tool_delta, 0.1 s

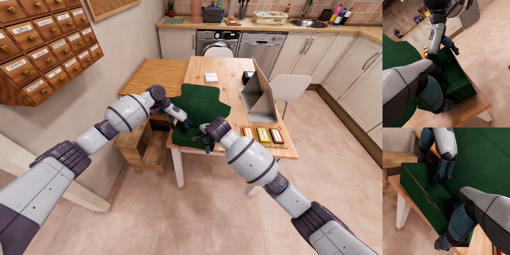R 80 660 485, 5 100 -3, -15 4 99, 102, tips 21 -3 153, 30 119 155, 6 120 154. L -69 632 560, 0 100 0, -99 0 16, 43, tips 21 -25 154, 30 -88 154, 6 -88 155. Base. Head 4 48. Camera 1425, 0 74 67, 100 0 0

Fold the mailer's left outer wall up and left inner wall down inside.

R501498512506501499501t500500500i500500500m501499502 L499500504500501500485t501493499i500502499m500501500 B500500500 E500500
